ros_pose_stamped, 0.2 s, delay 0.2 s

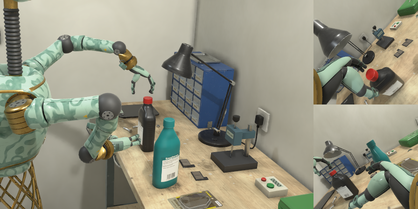R 398 -18 171, 29 94 -18, 95 -30 0, 81, tips 13 -10 103, 18 88 104, 3 89 105. L 529 220 256, 0 0 -100, -100 2 0, 62, tips 12 -4 104, 18 -80 105, 3 -78 105. Camera 106 -1180 726, 31 89 -34, 95 -31 6
right_pose: {position: {x: 0.3979, y: -0.0177, z: 0.1712}, orientation: {x: -0.617, y: -0.456, z: -0.517, w: 0.379}}
right_gripper: {position: 0.0806}
right_thumb: {thumb_x: 0.0126, thumb_y: -0.0096, thumb_z: 0.1032}
right_index: {index_x: 0.0180, index_y: 0.0878, index_z: 0.1044}
right_middle: {middle_x: 0.0034, middle_y: 0.0885, middle_z: 0.1049}
left_pose: {position: {x: 0.5287, y: 0.2198, z: 0.2557}, orientation: {x: 0.699, y: -0.715, z: 0.000, w: 0.000}}
left_gripper: {position: 0.0622}
left_thumb: {thumb_x: 0.0123, thumb_y: -0.0039, thumb_z: 0.1044}
left_index: {index_x: 0.0175, index_y: -0.0797, index_z: 0.1049}
left_middle: {middle_x: 0.0033, middle_y: -0.0777, middle_z: 0.1051}

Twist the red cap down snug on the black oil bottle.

right_pose: {position: {x: 0.3977, y: -0.0171, z: 0.1712}, orientation: {x: -0.617, y: -0.456, z: -0.517, w: 0.379}}
right_thumb: {thumb_x: 0.0127, thumb_y: -0.0103, thumb_z: 0.1029}
right_index: {index_x: 0.0180, index_y: 0.0886, index_z: 0.1047}
right_middle: {middle_x: 0.0034, middle_y: 0.0883, middle_z: 0.1049}
left_pose: {position: {x: 0.4609, y: 0.2188, z: 0.2653}, orientation: {x: 0.699, y: -0.715, z: 0.000, w: 0.001}}
left_gripper: {position: 0.0610}
left_thumb: {thumb_x: 0.0124, thumb_y: -0.0026, thumb_z: 0.1044}
left_index: {index_x: 0.0176, index_y: -0.0760, index_z: 0.1050}
left_middle: {middle_x: 0.0031, middle_y: -0.0759, middle_z: 0.1053}
